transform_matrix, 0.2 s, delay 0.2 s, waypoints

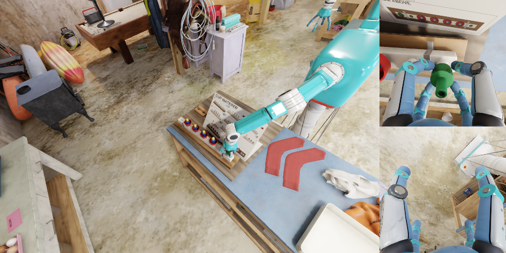R 310 -374 1235, 1 1 -100, 1 100 1, 126, tips 0 -73 123, 72 0 123, 0 72 123, -72 0 123. L 202 791 947, 2 0 -100, -65 -76 -2, 42, tips 0 28 123, 28 0 123, 0 -28 123, -27 0 123. Base. Camera -77 1215 1849, 53 -34 -78, -67 -73 -14
right matrix: -1.000 0.014 0.013 0.310 0.014 1.000 0.015 -0.374 -0.013 0.015 -1.000 1.235; gripper: 0.126; thumb: 0.000 -0.073 0.123; index: 0.072 0.000 0.123; middle: 0.000 0.072 0.123; ring: -0.072 0.000 0.123
left matrix: 0.763 -0.646 0.023 0.202 -0.646 -0.763 0.001 0.791 0.017 -0.015 -1.000 0.947; gripper: 0.042; thumb: 0.000 0.028 0.123; index: 0.028 0.000 0.123; middle: 0.000 -0.028 0.123; ring: -0.027 0.000 0.123
base: 0.000 0.000 0.000

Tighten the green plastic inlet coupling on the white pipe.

right matrix: -1.000 0.013 0.009 0.310 0.013 1.000 0.011 -0.374 -0.009 0.011 -1.000 1.235
left matrix: 0.982 -0.187 0.023 0.203 -0.187 -0.982 0.000 0.791 0.023 -0.004 -1.000 0.947; thumb: 0.000 0.027 0.123; index: 0.027 0.000 0.123; ring: -0.028 0.000 0.123
